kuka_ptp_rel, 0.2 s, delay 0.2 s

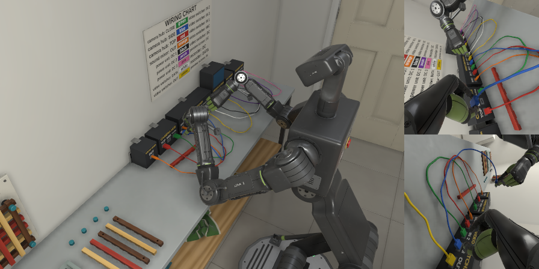R joints 36 22 -2 88 59 -85 -96, 601 -239 949, 65 0 -76, -3 100 -3, 15, tips 15 26 124, 16 68 125, 6 43 74, -10 40 66, -21 39 60. L joints 49 12 -33 101 39 -85 -42, 562 38 1005, 52 14 -84, -22 98 2, 6, tips 15 -32 124, 15 -61 126, 7 -45 62, -10 -43 56, -22 -42 51. Torso joints 431. Base. Camera -106 1000 1911, 41 -67 -62, -86 -51 -1

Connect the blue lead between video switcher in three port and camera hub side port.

R: GRIP(14.8)
L: PTP_REL {A1 -1.71, A2 0.30, A3 -1.10, A4 -4.63, A5 1.73, A6 7.59, A7 -8.49}
L: GRIP(0.0)
